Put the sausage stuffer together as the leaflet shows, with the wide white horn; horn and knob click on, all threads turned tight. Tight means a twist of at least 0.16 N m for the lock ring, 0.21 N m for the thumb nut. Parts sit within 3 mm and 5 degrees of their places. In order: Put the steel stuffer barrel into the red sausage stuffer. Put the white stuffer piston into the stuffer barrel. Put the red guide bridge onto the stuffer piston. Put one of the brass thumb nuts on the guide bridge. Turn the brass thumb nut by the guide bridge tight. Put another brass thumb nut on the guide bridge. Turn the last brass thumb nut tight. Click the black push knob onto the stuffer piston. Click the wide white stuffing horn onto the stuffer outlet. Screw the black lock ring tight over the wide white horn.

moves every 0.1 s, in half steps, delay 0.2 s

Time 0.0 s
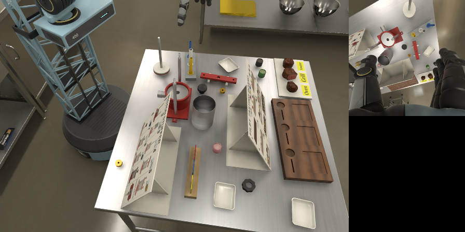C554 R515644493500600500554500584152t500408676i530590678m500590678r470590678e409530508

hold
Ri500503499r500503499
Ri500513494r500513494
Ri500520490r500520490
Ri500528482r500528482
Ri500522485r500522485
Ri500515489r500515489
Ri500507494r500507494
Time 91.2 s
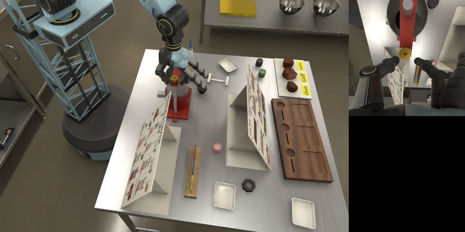C554 R497686432500600500599500487038t500468676i530624657m500530678r470621660e421544483

R462500529t500505499
R456500466
R478500425t500501500
R515502432
R538502471
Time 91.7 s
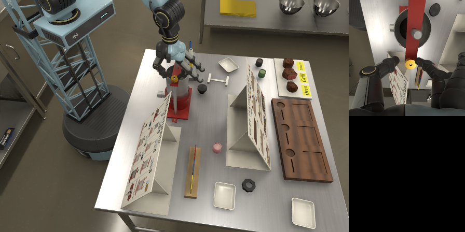C554 R493686440501600499599499487040t500468676i530624657m500531679r470621660e418541487

R540498536
R524498576
R485498568
R463500530t500505499
R459500465t500502499
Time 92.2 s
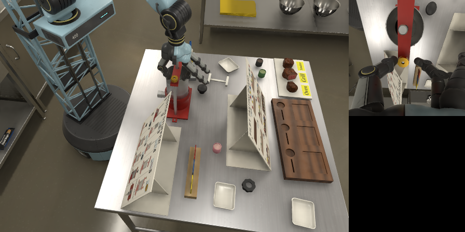C554 R498686441500600500599500487041t500465677i530624657m500529678r470621660e422543486

R476500424
R512502432
R538502471
R543498536
R524500576
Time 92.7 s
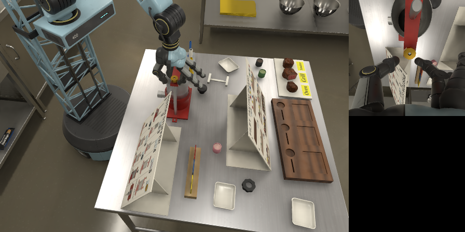C554 R494686431501600500599499487038t500469676i530624657m500530678r470621660e419543483

R485498568
R463498530t500505499
R459500465
R476500424t500501500
R512502432
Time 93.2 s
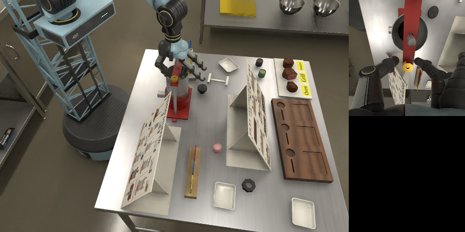C554 R494686442501600499599499487038t500468676i530624657m500529678r470621660e419541488

R538502464
R536500494
R519500501
hold
hold
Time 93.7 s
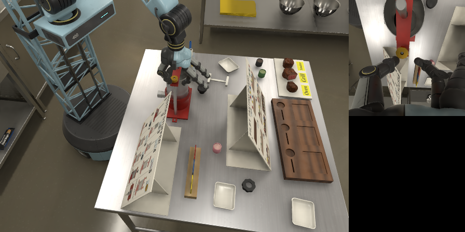C554 R498686431500600500599500487038t500468676i530624657m500529678r470621660e422545482

R506500543
R506500578
R485498573
R465498531
R457500464
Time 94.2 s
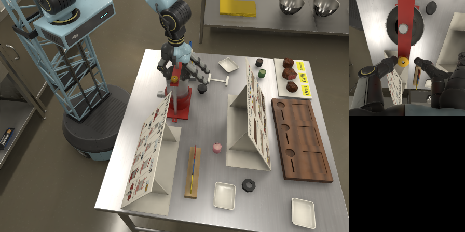C554 R498686440501600500599499487041t500465676i530624657m500529678r470621660e422543486

R476500424
R513502433
R540502472
R541498535
R524498576
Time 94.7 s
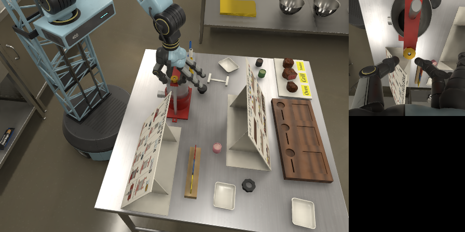C554 R493686432501600500599499487040t500468676i530624657m500531678r470621660e419543483

R485498568
R463500530t500505499
R459502465
R476500424t500501500
R513500433
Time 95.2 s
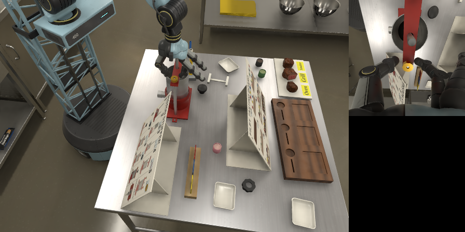C554 R494686442500600499599499487038t500468676i530624657m500529678r470621660e419541488

R538500471
R543500536
R524500576
R485498568
R463498530t500505499
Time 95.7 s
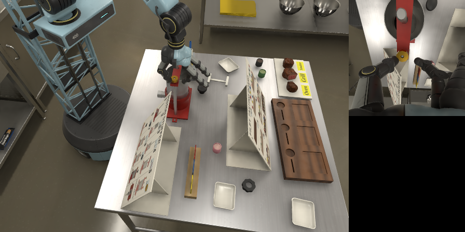C554 R498686434500600500599500487039t500467676i530624657m500530678r470621660e422544483

R457502467
R476500424t500501500
R513502433
R538502471
R543500536
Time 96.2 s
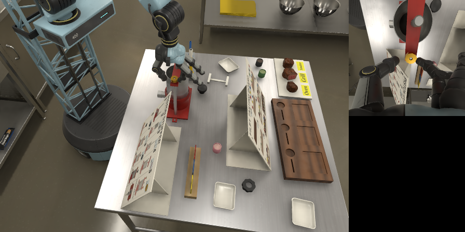C554 R492686436501600500599499487042t500468676i530624657m500534679r470621660e418542485

R524498576
R485498568
R463498530t500505499
R457502467
R476500424e495510472
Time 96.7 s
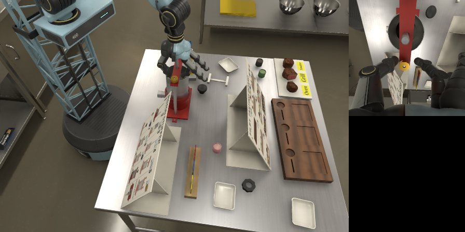C554 R496686443500600499599500487039t500467676i530624657m500529678r470621660e421542487

R513502433
R540500472
R543498536
R522500575
R486500571
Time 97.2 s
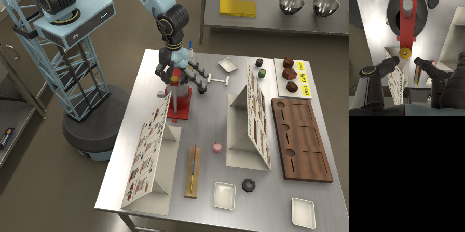C554 R496686432500600500599500487038t500468676i530624657m500530678r470621660e421544483

R462500532
R457500467
R476498424
R515502432
R540502472
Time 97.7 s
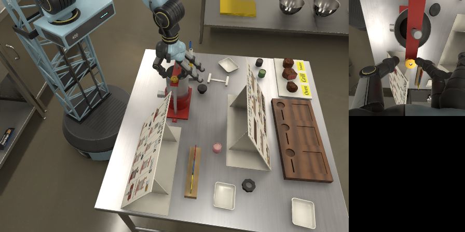C554 R492685438501600499599499487043t500468676i530624657m500535679r470621660e419541488

R543500536
R524498576
R485498568
R463500530
R457502467
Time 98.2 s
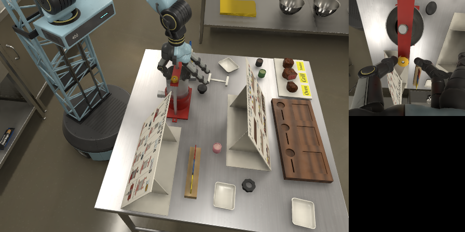C554 R498686438500600500599500487042t500464677i530624657m500529678r470621660e422544486

R478500425
R513502433
R540502472
R541498535
R522498575
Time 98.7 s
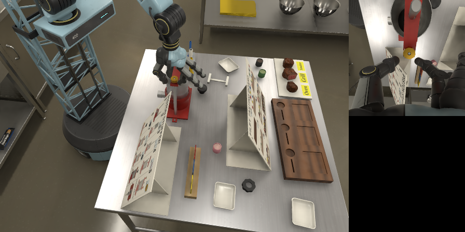C554 R494686431501600500599499487038t500468676i530624657m500530678r470621660e419543484

R485498568
R462500532
R459502468
R478500425
R515500432
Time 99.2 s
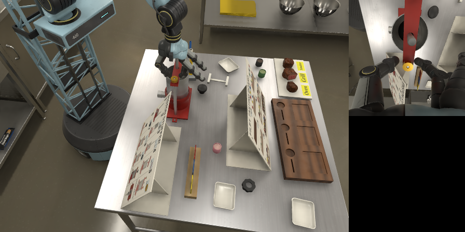C554 R493686442500600499599499487038t500468676i530624657m500529678r470621660e420541489

R538502471
R541498535
R522500575
R485498568
R464500533
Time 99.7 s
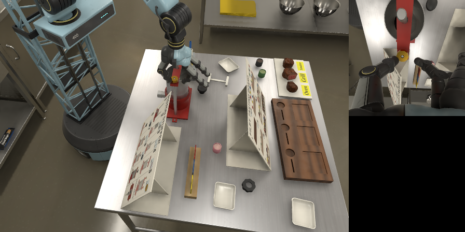C554 R498686434500600500599500487039t500467676i530624657m500530678r470621660e422544484

R459500468
R474500427501498498500
R496504443502486501500
R508506486502474501500
R516502522500464500500
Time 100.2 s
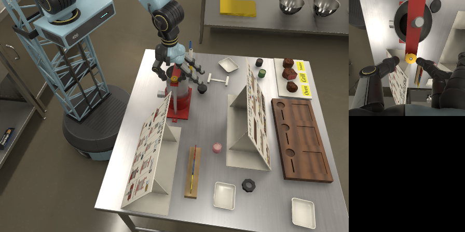C554 R492686434501600500599499488041t500468676i530624657m500533679r470621660e418541486

R517502527498466499500t500502500m500498500r500503497
R511502515499478502500t500505500m500499500
R505500506500492500500t500505500
R502500501t500505500
Rt500505500
